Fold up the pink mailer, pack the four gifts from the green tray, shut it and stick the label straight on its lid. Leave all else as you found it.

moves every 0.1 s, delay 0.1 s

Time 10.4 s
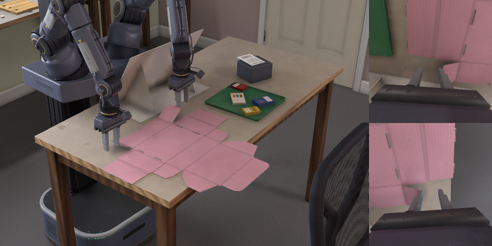C531 R436771661498600497439496421040e406643683 L500771744502600503439504421040e490640772

R491520489 L509520512
R496523495 L504524506
R501520503 L498520499
R504511507 L494511495
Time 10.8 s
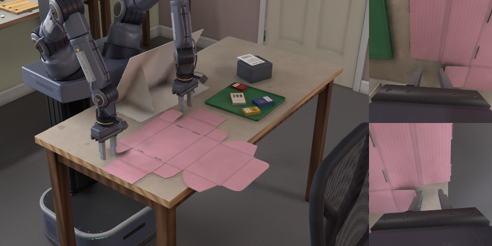C531 R434779659498600497439496421040e409649678 L502780746502600503439504421040e493646768

R505501509 L494501494
R505489509 L494490493
R507480512 L492481490
R510478514 L489477487e493486509
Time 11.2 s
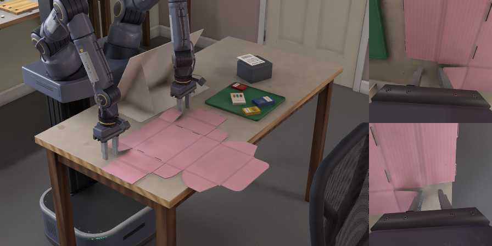C531 R436776661497600496439495421038e410646681 L500777744502600504439505421039e491644768

R512479517 L487478484
R514483520 L485483482
R515488521 L484488480
R516495522 L483495479
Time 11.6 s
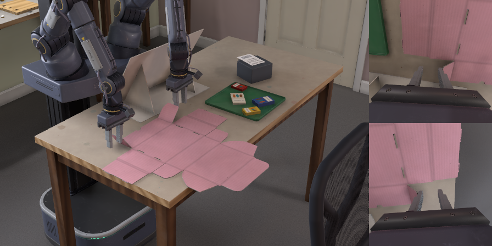C531 R441769667498600497439496421039e410641686 L495769738502600503439504421040e487640770

R515497521 L484497480
R514498522 L484498480
R514499521 L484499481
R513502518 L486502483
